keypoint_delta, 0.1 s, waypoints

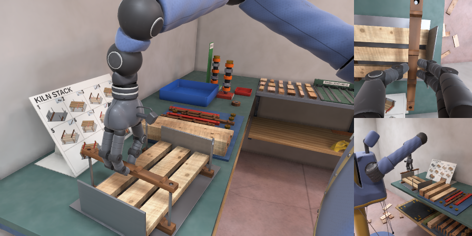R -116 352 522, -2 100 -3, -49 -4 -87, 18, tips 0 -22 176, 15 19 178, -15 19 177. Base. Camera 1372, 2 39 92, 100 -5 0

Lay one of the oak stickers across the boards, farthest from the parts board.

R499502500495499488509501512t500520491i500483493m500483493 B500501500
